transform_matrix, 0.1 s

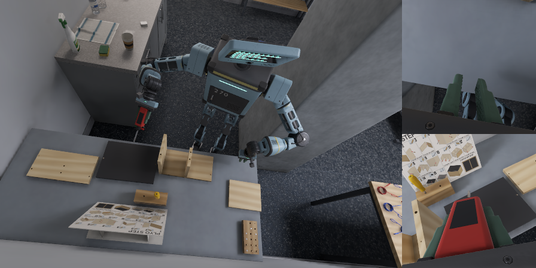R 493 -398 1122, 76 0 -65, 0 -100 0, 42. L 338 266 840, 0 2 -100, 25 -97 -2, 20. Base. Camera 966 -12 2058, -50 -5 -87, -35 92 15
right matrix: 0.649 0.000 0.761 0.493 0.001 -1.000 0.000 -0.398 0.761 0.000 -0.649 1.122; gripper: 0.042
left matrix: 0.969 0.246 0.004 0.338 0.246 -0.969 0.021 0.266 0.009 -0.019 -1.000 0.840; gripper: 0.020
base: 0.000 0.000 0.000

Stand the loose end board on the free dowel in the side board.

right matrix: 0.648 0.001 0.762 0.493 0.001 -1.000 0.000 -0.397 0.762 0.001 -0.648 1.123; gripper: 0.032
left matrix: 0.967 0.254 0.004 0.370 0.254 -0.967 0.021 0.281 0.009 -0.019 -1.000 0.843; gripper: 0.060
